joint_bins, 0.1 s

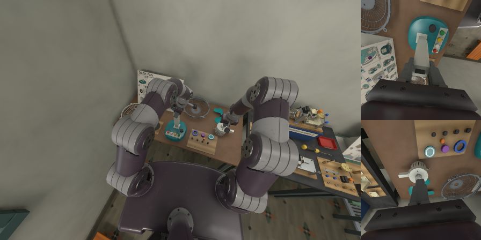R joints 7 28 29 100 0 9 0, 470 -241 200, 22 -3 -98, 12 99 0, 0. L joints -19 37 34 67 -20 46 112, 510 93 213, 4 25 -97, -98 20 1, 37. Torso joints 798. Base. Camera 13 7 901, 54 7 -84, 12 -99 0

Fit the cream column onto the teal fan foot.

128 128 128 128 128 128 128 0 128 129 128 127 128 128 128 74 128 128 128 128
